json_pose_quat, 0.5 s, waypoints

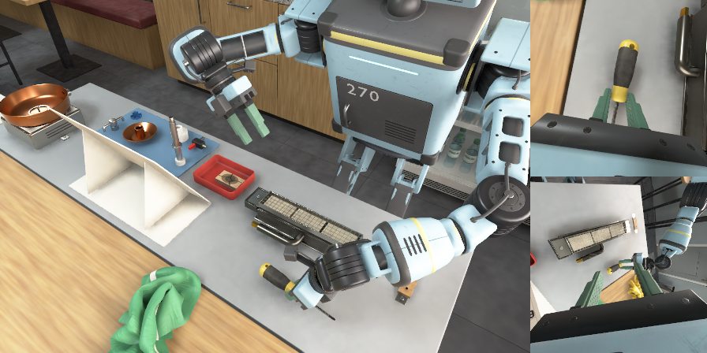R 453 -163 303, 1 65 -76, 1 76 65, 56. L 591 44 37, -4 -50 -87, -100 5 1, 26. Base. Camera 1006 264 802, -60 -44 -67, -58 82 -1
{"right": {"position": [0.453, -0.163, 0.303], "rotation": [0.002, 0.008, 0.939, 0.345], "gripper": 0.056}, "left": {"position": [0.591, 0.044, 0.037], "rotation": [0.191, 0.665, -0.700, 0.175], "gripper": 0.026}, "base": [0.000, 0.000, 0.000]}

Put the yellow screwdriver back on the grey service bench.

{"right": {"rotation": [0.001, 0.008, 0.939, 0.344]}, "left": {"position": [0.590, 0.043, 0.015], "rotation": [0.190, 0.665, -0.701, 0.176], "gripper": 0.000}}
